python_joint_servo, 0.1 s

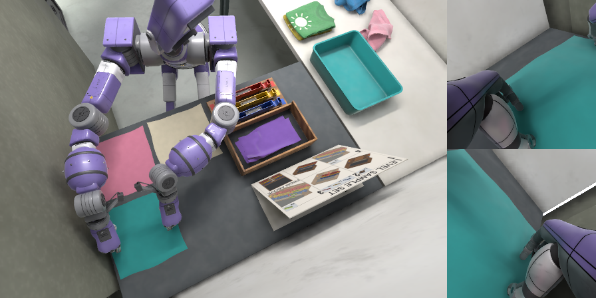R joints 130 23 -82 39 74 -57 -8, 801 -236 16, 10 -24 -97, 93 36 0, 27, tips 15 18 124, 15 76 125, 6 43 74, -10 40 66. L joints 130 2 -84 53 56 -73 70, 734 -46 16, 3 -13 -99, -97 -22 0, 27, tips 15 -17 124, 15 -76 125, 6 -43 74, -10 -40 66. Torso joints 208. Base. Camera 780 122 933, -31 6 -95, 6 100 4
right.servo_j([2.266, 0.403, -1.425, 0.675, 1.290, -0.998, -0.146])
right.gripper.move(0.027)
right.move_thumb(0.015, 0.018, 0.124)
right.move_index(0.015, 0.076, 0.125)
right.move_middle(0.006, 0.043, 0.074)
right.move_ring(-0.010, 0.040, 0.066)
left.servo_j([2.269, 0.038, -1.464, 0.930, 0.980, -1.282, 1.217])
left.gripper.move(0.027)
left.move_thumb(0.015, -0.017, 0.124)
left.move_index(0.015, -0.076, 0.125)
left.move_middle(0.006, -0.043, 0.074)
left.move_ring(-0.010, -0.040, 0.066)
torso.move(0.208)
base.move(0.000, 0.000, 0.000)

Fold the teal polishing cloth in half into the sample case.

right.servo_j([2.262, 0.403, -1.425, 0.674, 1.289, -0.995, -0.146])
right.move_index(0.015, 0.075, 0.125)
left.servo_j([2.265, 0.039, -1.465, 0.933, 0.976, -1.279, 1.220])
